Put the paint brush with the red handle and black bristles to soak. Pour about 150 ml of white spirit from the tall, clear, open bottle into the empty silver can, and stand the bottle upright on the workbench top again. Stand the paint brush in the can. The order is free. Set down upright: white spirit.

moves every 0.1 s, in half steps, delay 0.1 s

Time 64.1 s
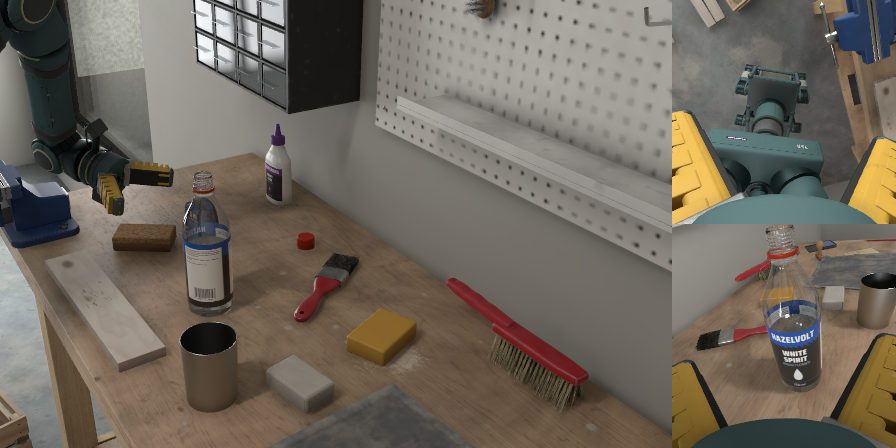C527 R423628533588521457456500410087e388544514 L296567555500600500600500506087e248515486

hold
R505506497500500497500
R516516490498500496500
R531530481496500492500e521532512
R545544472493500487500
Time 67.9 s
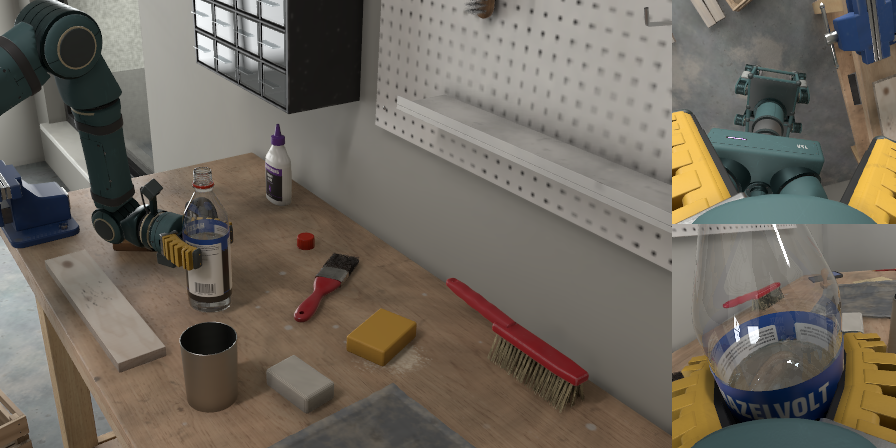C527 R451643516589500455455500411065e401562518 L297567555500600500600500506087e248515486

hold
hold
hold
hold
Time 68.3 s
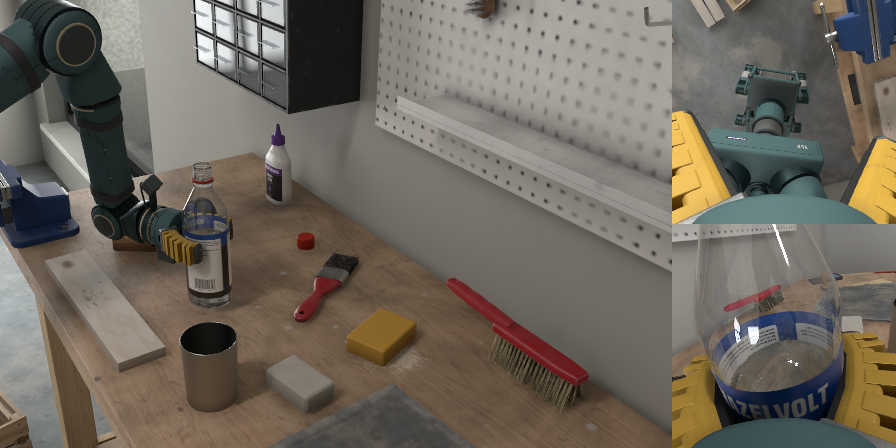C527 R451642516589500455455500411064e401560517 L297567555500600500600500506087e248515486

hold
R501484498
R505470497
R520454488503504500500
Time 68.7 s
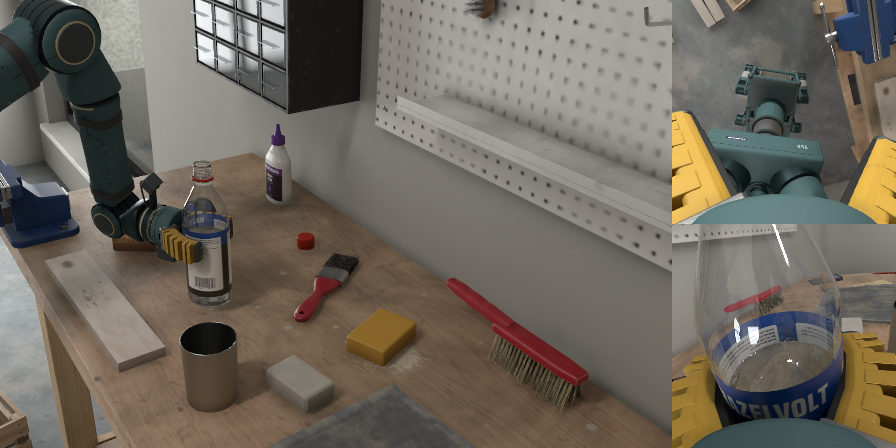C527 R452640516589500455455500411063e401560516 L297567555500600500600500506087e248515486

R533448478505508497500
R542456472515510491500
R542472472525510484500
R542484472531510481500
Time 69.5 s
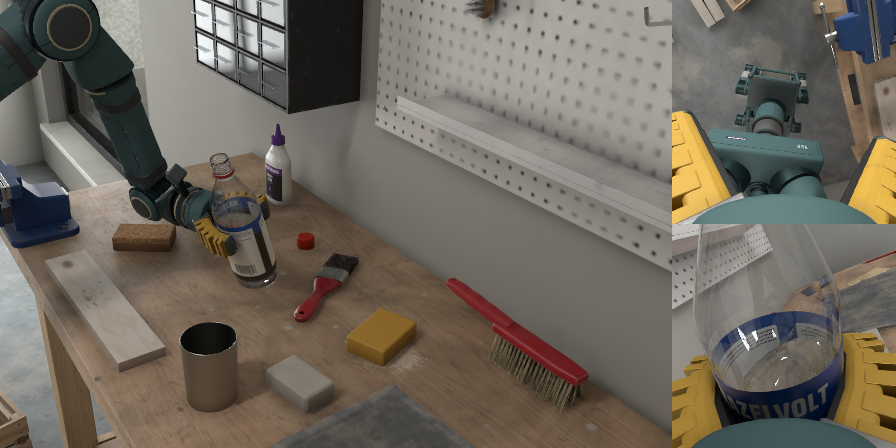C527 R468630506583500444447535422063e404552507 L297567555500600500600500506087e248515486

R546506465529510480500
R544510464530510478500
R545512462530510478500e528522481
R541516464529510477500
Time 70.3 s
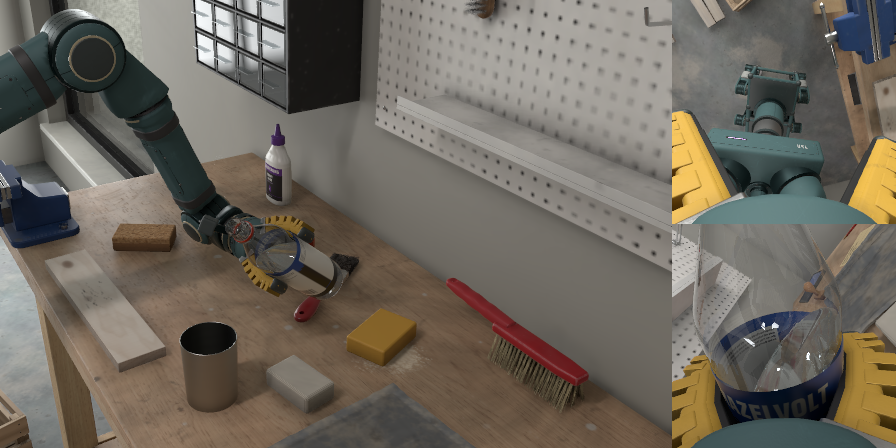C527 R485636491573500432456576453064e414562502 L297567555500600500600500506087e248515486

R514526473527508476500
R506524477523506477500
R499524482522504479500
R496518486515502484500
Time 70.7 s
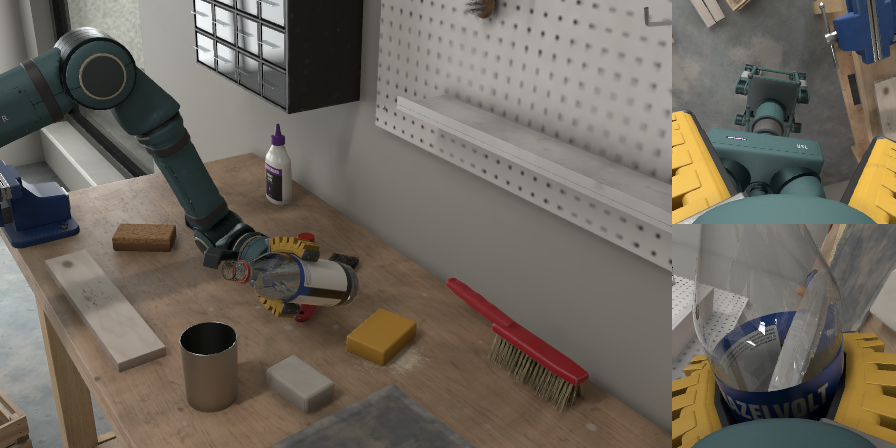C527 R488641486569500428467589468064e418567501 L297567555500600500600500506087e248515486

R496510492512500489500
R497504495
hold
R500498500501500498500
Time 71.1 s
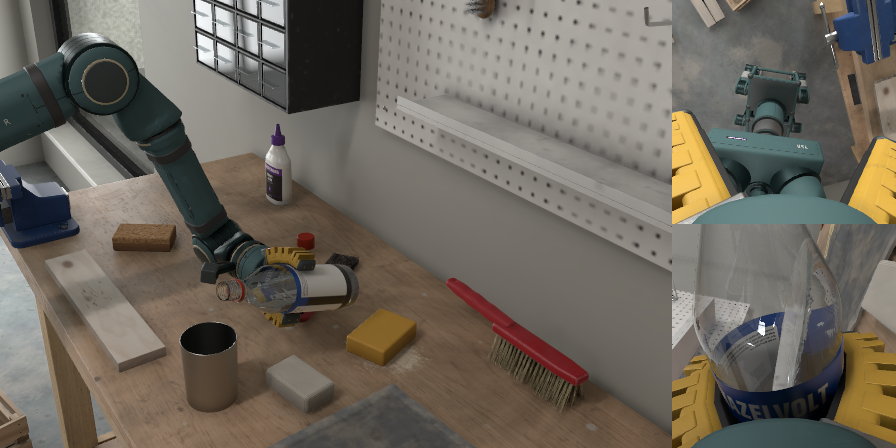C527 R487644484569500428475594476064e418569501 L297567555500600500600500506087e248515486

hold
hold
R497500500502500497500
R497502500508500493500
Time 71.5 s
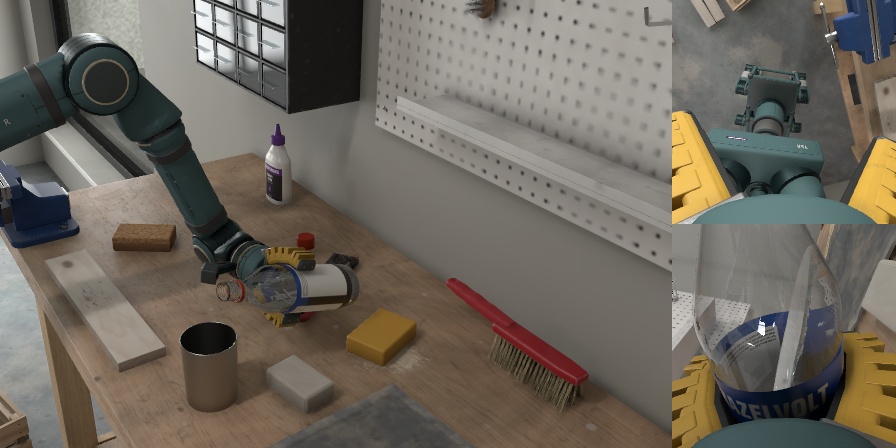C527 R487644484569500428475594476064e418569501 L297567555500600500600500506087e248515486

R498504499510500490500
R498502499513500487500
R498500499515500484500
R498496499516500482500
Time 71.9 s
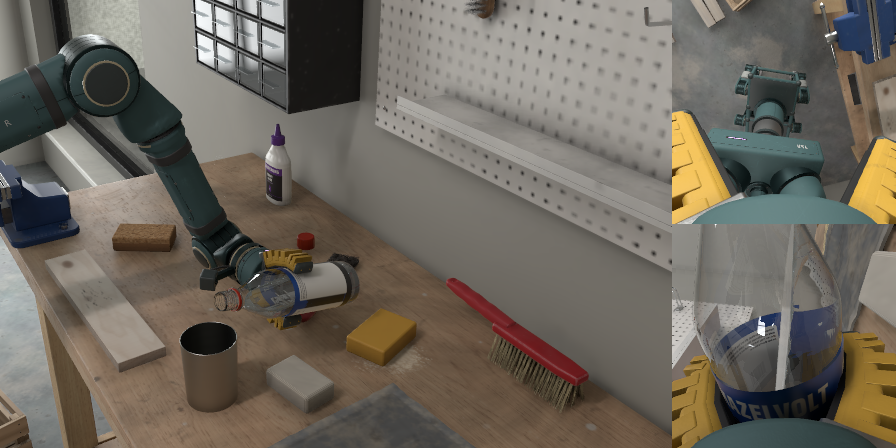C527 R487645484569500428482597483064e419570501 L297567555500600500600500506087e248515486

R498492499515500484500
R500492500513500487500
R500490500512500489500
R500488500510500490500e502492491
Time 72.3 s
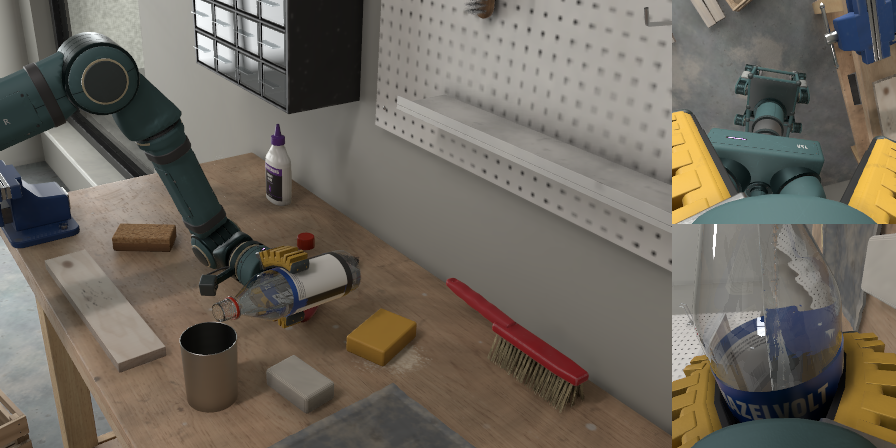C527 R487644484569500428493600493064e419569500 L297567555500600500600500506087e248515486

R498488499507500491500e502492491
R498490499505500494500
hold
R500496500501500498500
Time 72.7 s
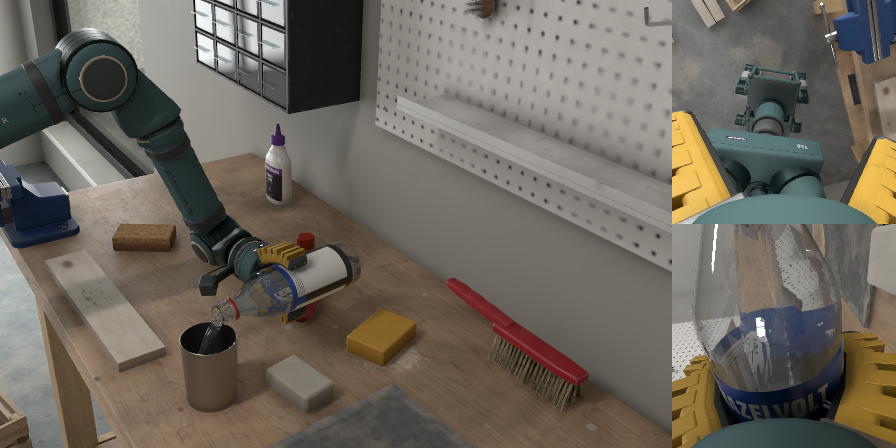C527 R487642484569500428498600498064e419567499 L297567555500600500600500506087e248515486

hold
hold
R500498500503500500500
hold
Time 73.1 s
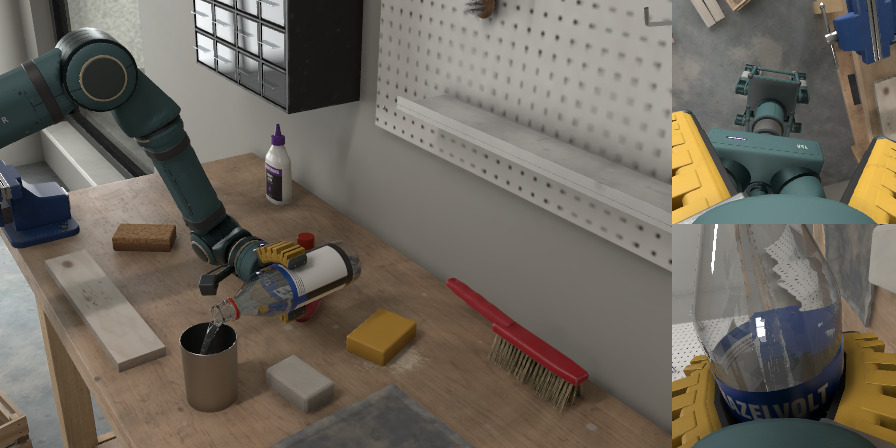C527 R487642484569500428498600498064e419567499 L297567555500600500600500506087e248515486

hold
hold
R500496500
R500496500501500498500
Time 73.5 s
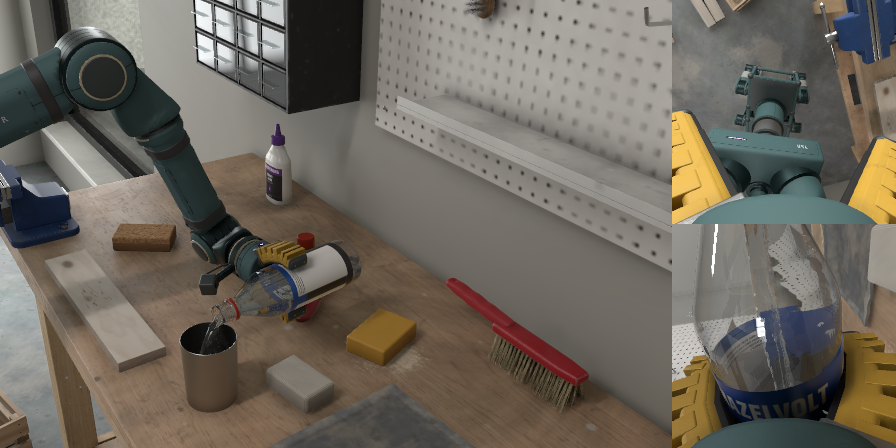C527 R487642484569500428498600499064e419567499 L297567555500600500600500506087e248515486

hold
hold
hold
R500498500501500498500
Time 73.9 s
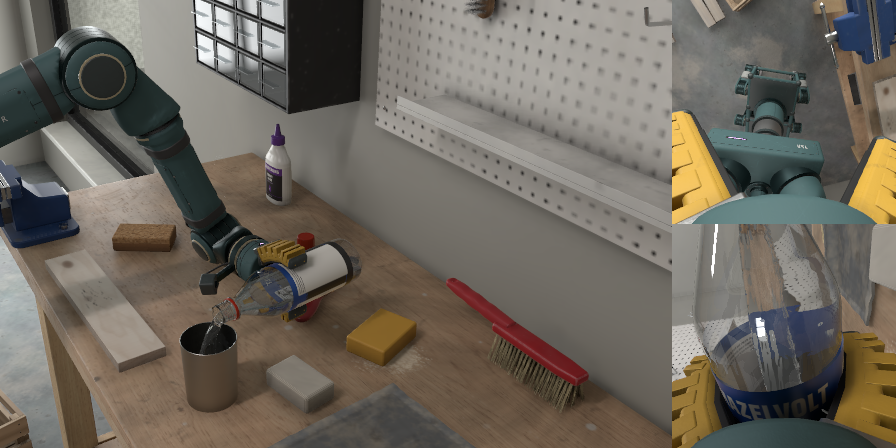C527 R487641484569500428499600500064e418567499 L297567555500600500600500506087e248515486

hold
R500496500
hold
hold
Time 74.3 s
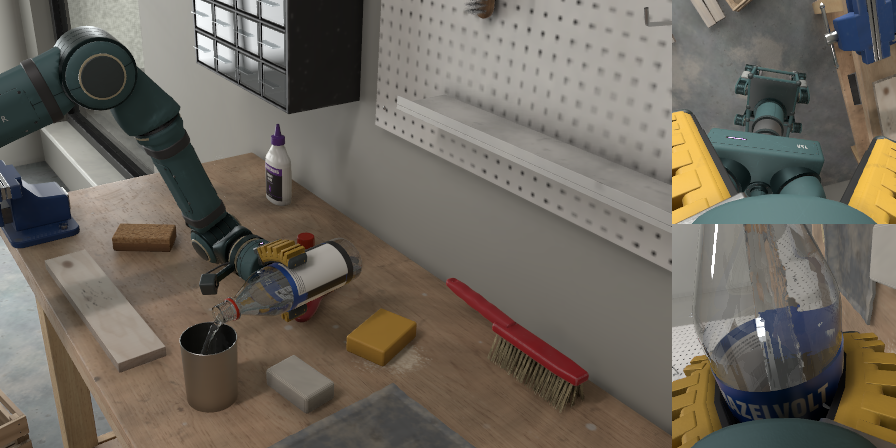C527 R487641484569500428500600500064e418567499 L297567555500600500600500506087e248515486

R497498500501500498500
hold
hold
R500498500
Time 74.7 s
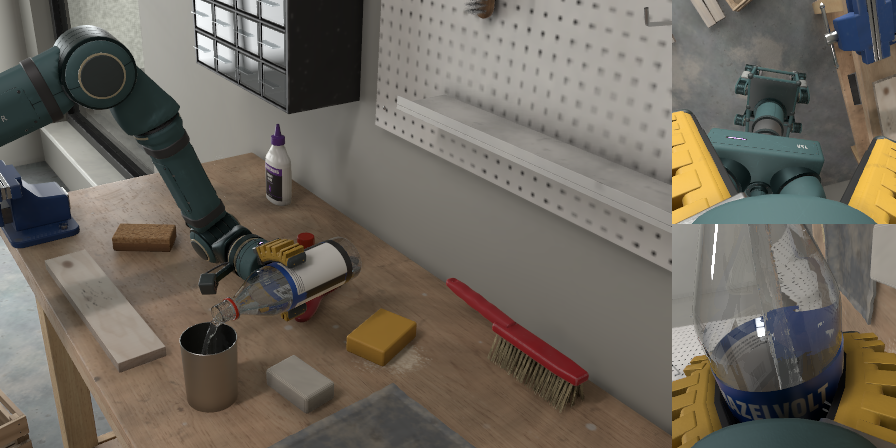C527 R487641484569500428500600500064e418566499 L297567555500600500600500506087e248515486

hold
R500496500501500498500
hold
R500498500
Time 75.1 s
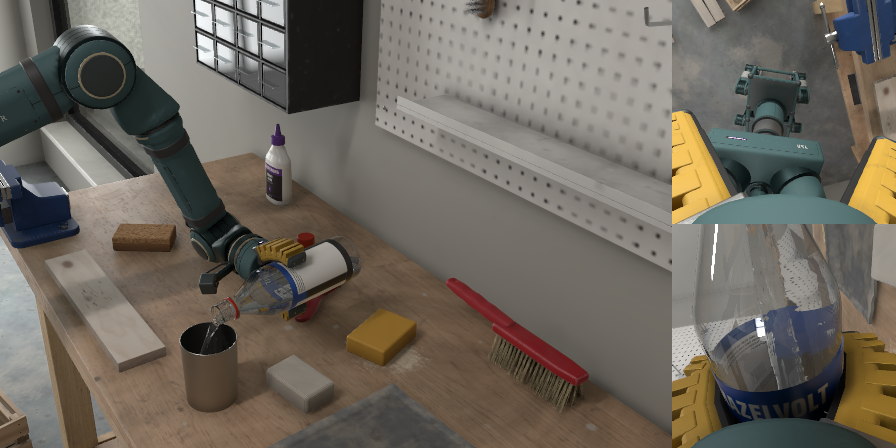C527 R487640484569500428501600501063e418566499 L297567555500600500600500506087e248515486

R500502500499500502500
R500506500496500505500
R500512500491500511500 L500500500
R500518500486500514500
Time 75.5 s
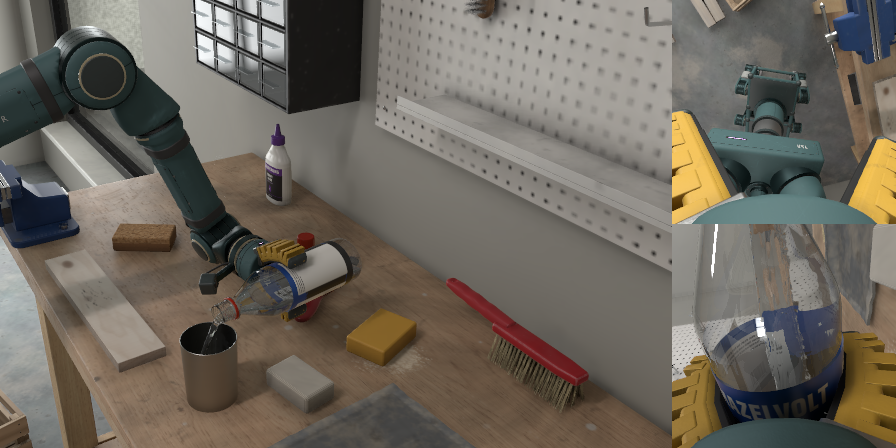C527 R487641484569500428499600499063e418567499 L297567555500600500600500506087e248515486

R500516500484500518500
R500512500482500519500
R502504501482500519500
R502500501482500519500
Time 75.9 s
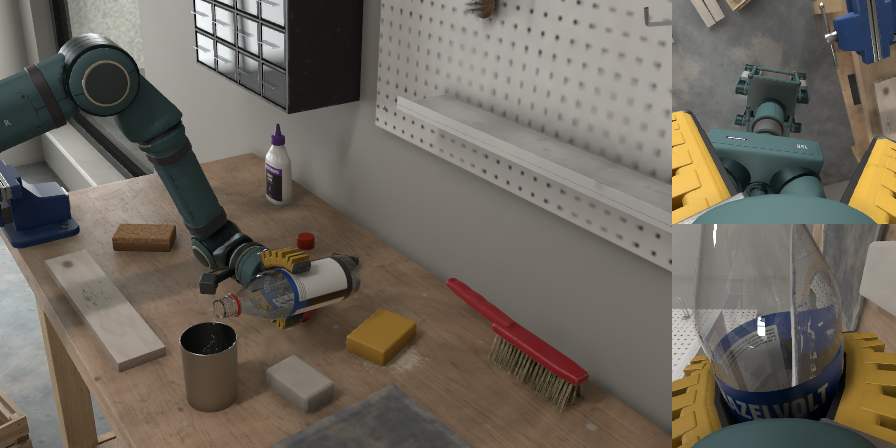C527 R487645484569500428486598487063e419569500 L297567555500600500600500506087e248515486

R503494502485500516500
R500494503488500511500
hold
hold
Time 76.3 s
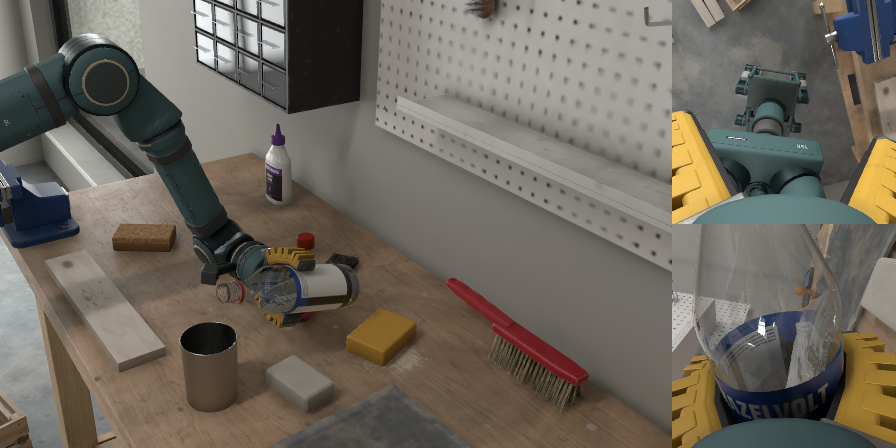C527 R487644484569500428475594476063e419569501 L297567555500600500600500506087e248515486

hold
R503492502496500505500
R505486507491500511500
R502478514485498516500
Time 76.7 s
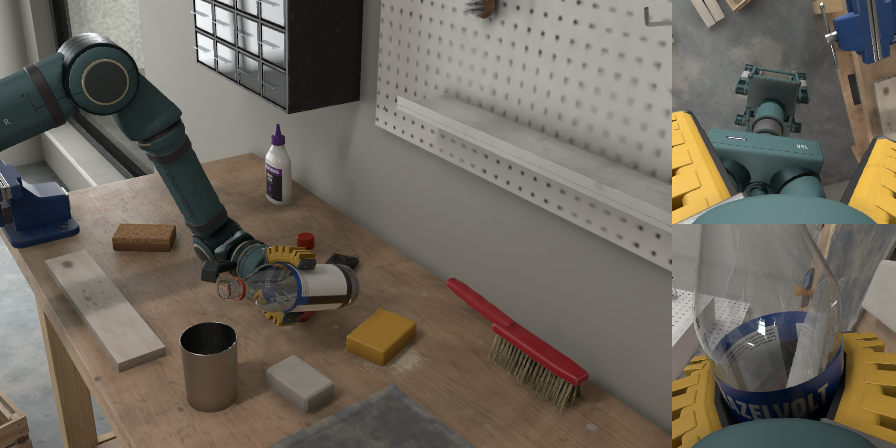C527 R487644484569500428474593475063e418569501 L297567555500600500600500506087e248515486

R499472520478496521500
R492468527476492524500
R485468529474490526500
R477472533473490524500e483470502
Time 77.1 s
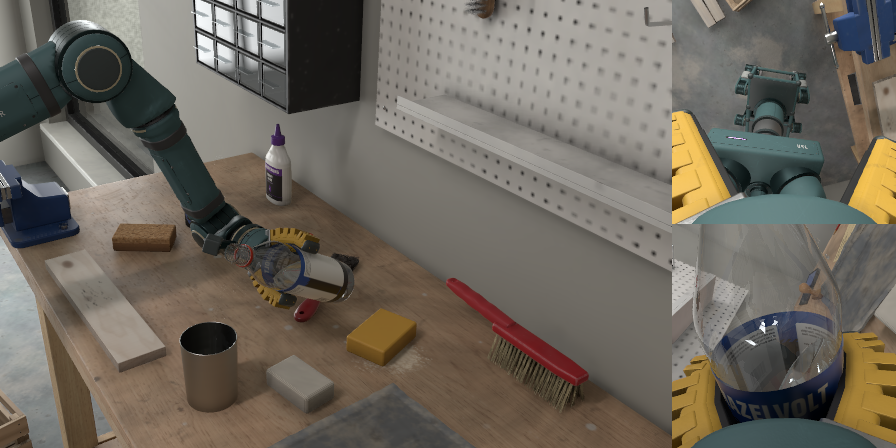C527 R487638489572500430460582459063e416565502 L297567555500600500600500506087e248515486

R470472535473490524500
R463476537470490525500
R457480538471488523500
R455484538471490523500
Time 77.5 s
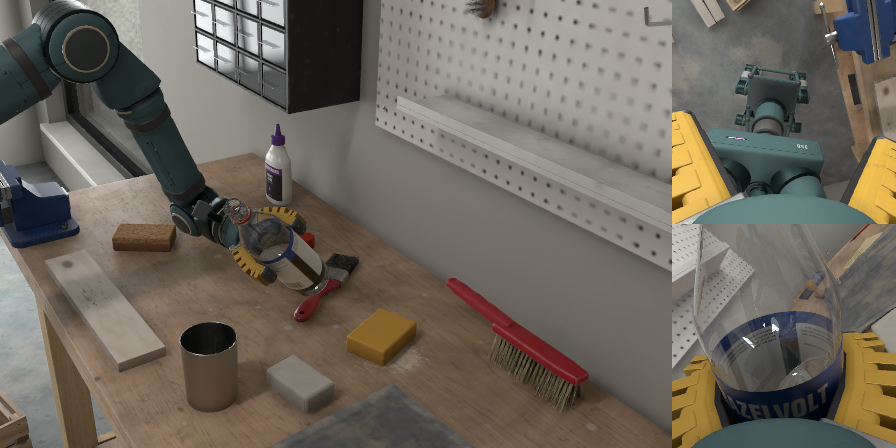C527 R480633496577500436450563440063e412559503 L297567555500600500600500506087e248515486

R450486540471490523500
R450492537470490522500
R447496537468488521500
R447502537468490521500
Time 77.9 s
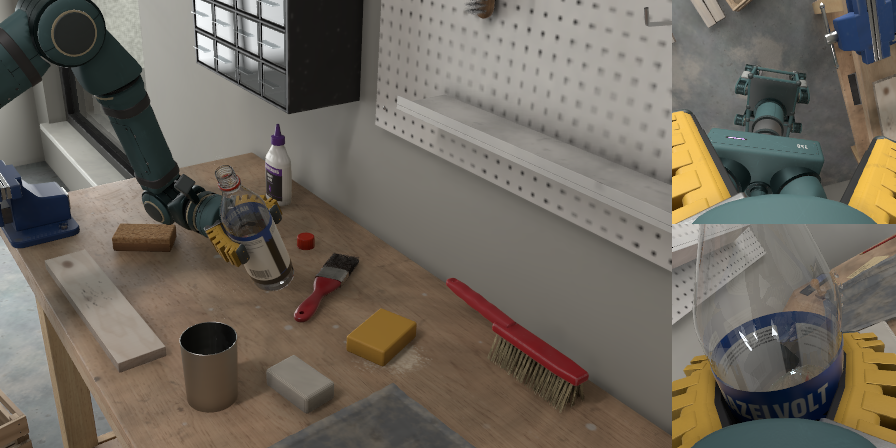C527 R470630504582500443447539425063e407554506 L297567555500600500600500506087e248515486

R449506536468490521500
R451514533468490521500
R454520530469488519500
R456534529476488514500e493522525
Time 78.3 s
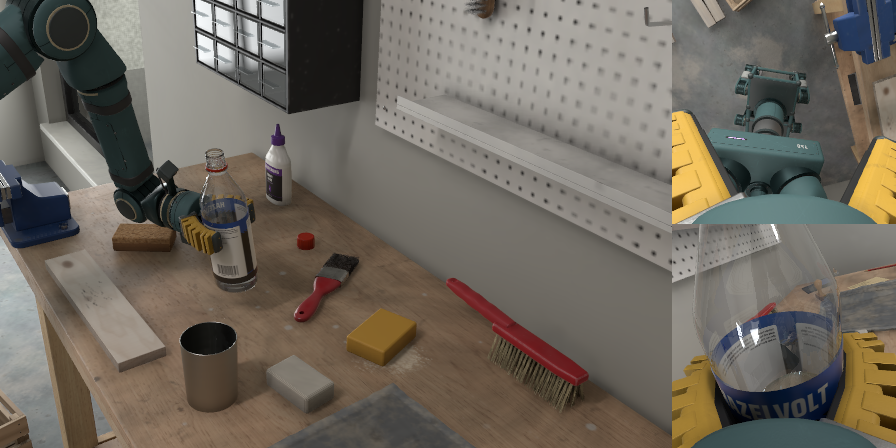C527 R459632511586500449450513415063e402553510 L297567555500600500600500506087e248515486

R459548526483488509500e496534530
R469552519491492505500e500540528
R483542512
R492532504
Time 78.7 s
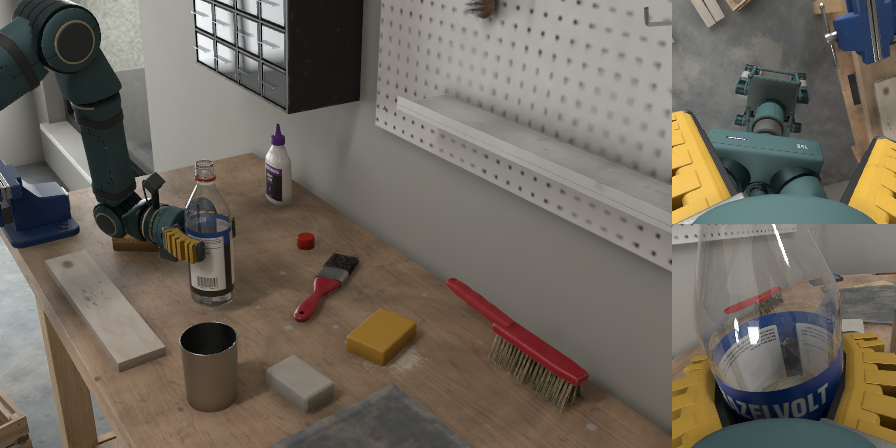C527 R452642516589500455455500411063e401559516 L297567555500600500600500506087e248515486

R496522502
R500510500
R500504500
hold
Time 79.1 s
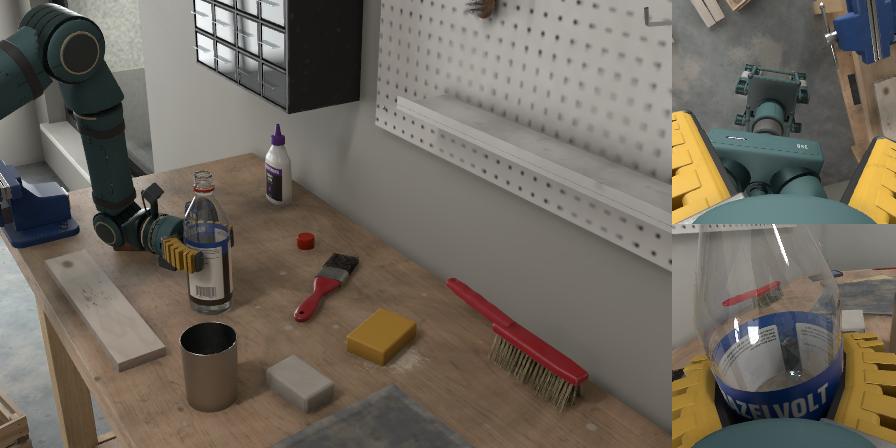C527 R451645517589500455455500411063e401564518 L297567555500600500600500506087e248515486

hold
R500502500499500502517
hold
hold
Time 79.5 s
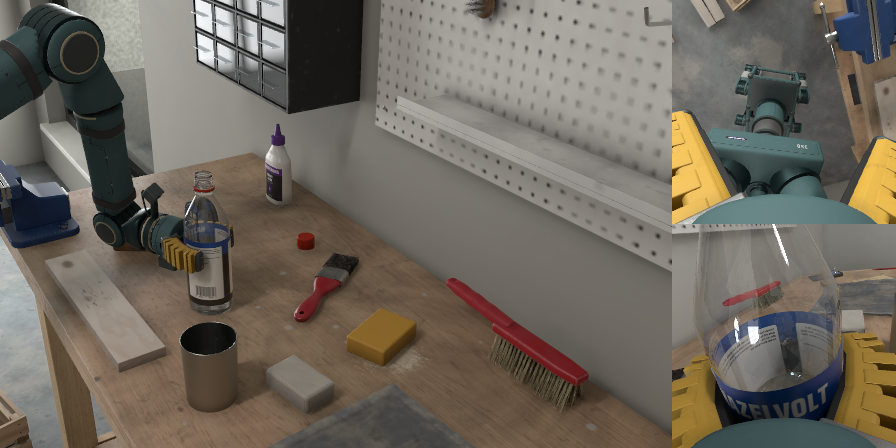C527 R451645517589500455455500411063e402564518 L296567555500600500600500506087e248515486

hold
hold
hold
hold
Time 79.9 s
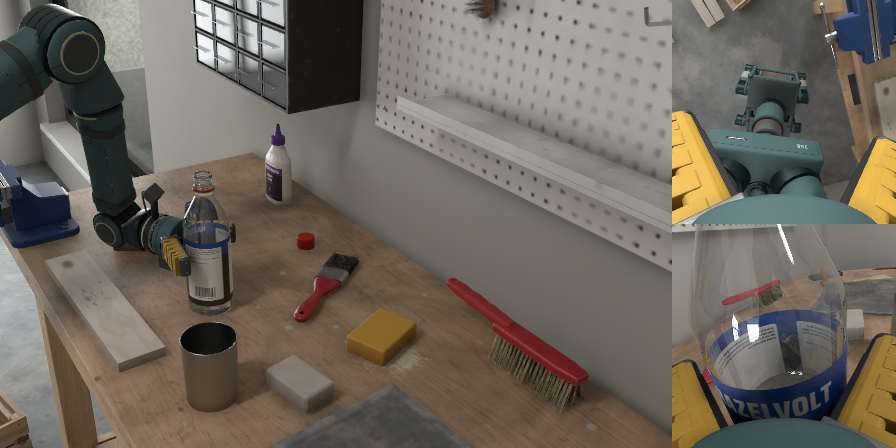C527 R451646517589500455455500411087e402564518 L297567555500600500600500506087e248515486

hold
R485500506
R469500516
R448494533504498501500
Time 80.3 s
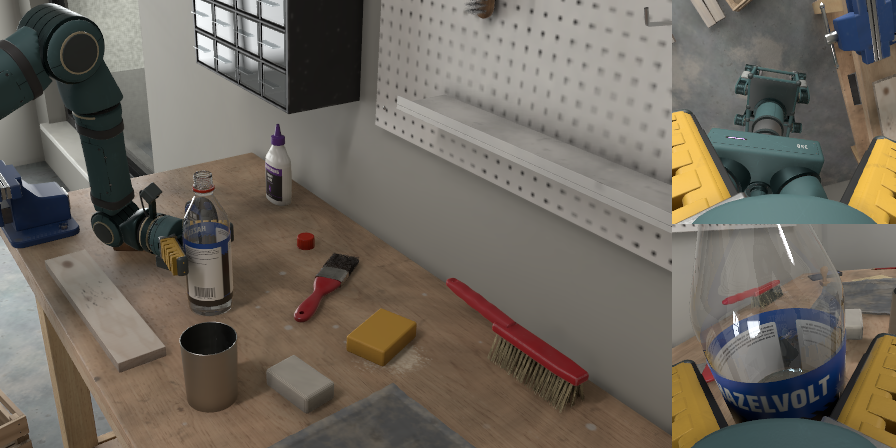C527 R450646517589500455455500411087e401564519 L297567555500600500600500506087e248515486

R437482547512498502500
R440458562528496507500
R456440572544496512460
R476430573553498517460e484416449
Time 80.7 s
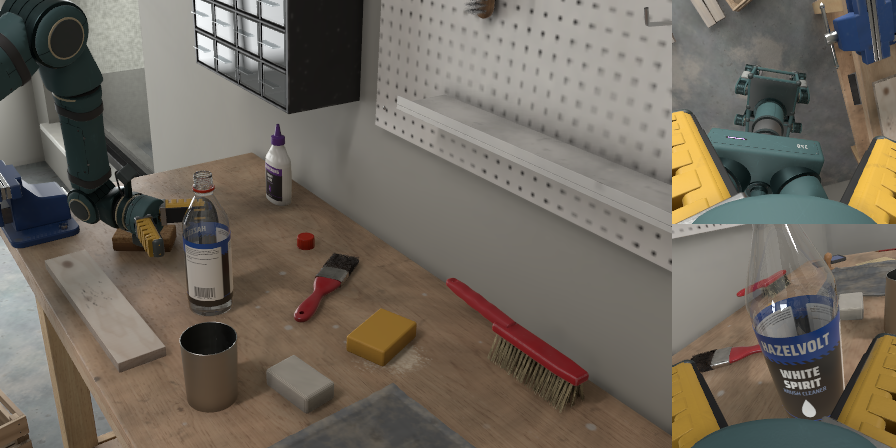C527 R438640528590509458457510410087e396558520 L297567555500600500600500506087e248515486

R492432568555500518460
R509440556555502518500
R524448547555504518500
R539456534553506520466
